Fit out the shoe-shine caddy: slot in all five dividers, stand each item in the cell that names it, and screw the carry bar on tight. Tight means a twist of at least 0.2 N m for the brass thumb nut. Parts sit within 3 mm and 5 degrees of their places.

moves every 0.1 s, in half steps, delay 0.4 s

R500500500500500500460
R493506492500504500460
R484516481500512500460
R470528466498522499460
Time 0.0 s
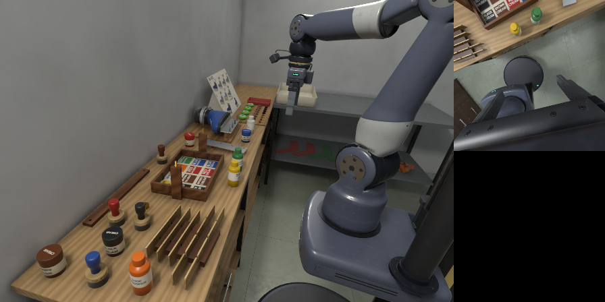C527 R554560446500600500536500593110e597484375

R459538455500530500460
R453546449500534500460
R451548445500536500460
R451546445500536500461
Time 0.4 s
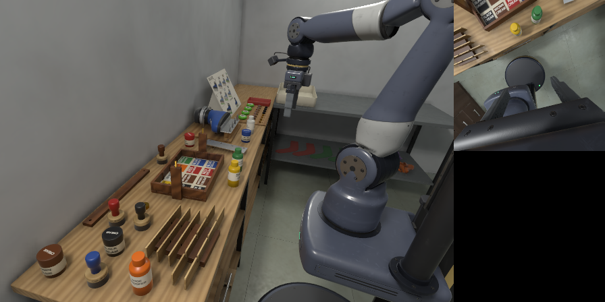C527 R552562443500600500542500591083e597484375

R451546445499534502500
R450548443499536502500
R450548443500536500500
R450546443502536501500
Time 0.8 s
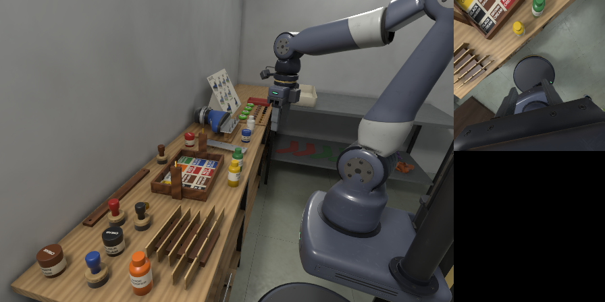C527 R541572432501600500563499577047e599484377

R451546445500536503500
R450548446499536502500
R450548446499536502500
R449548445499536502500
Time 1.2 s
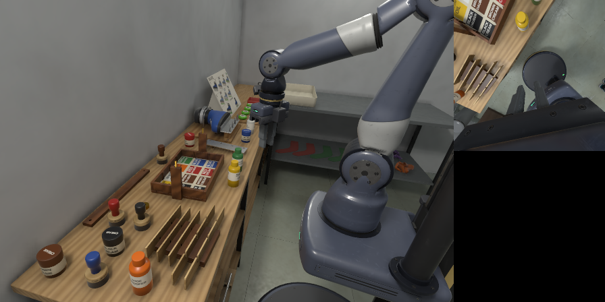C527 R530582419501600501582499558022e596483383

R451546445499536502500
R450546443499536502500
R450546443499534502500
R449546445499534502500
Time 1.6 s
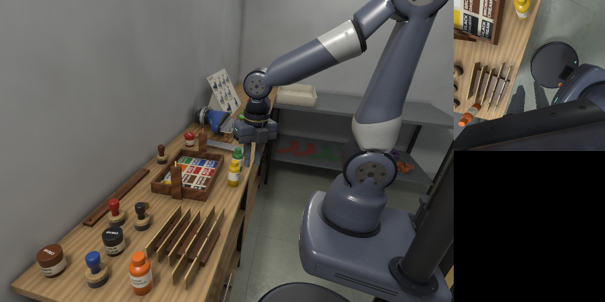C527 R519593407501600501594499534022e586483387

R449548445499536502500
R450548446500536503500
R450550446500536503500
R453550449499534502500
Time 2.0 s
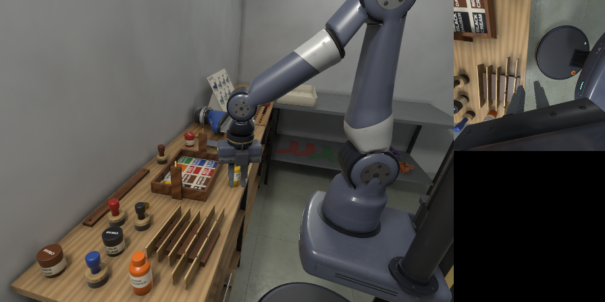C527 R509603395501600500600499508022e571485388

R460550456499528502500
R471544469499520502500
R486532482500512500500
R495518494
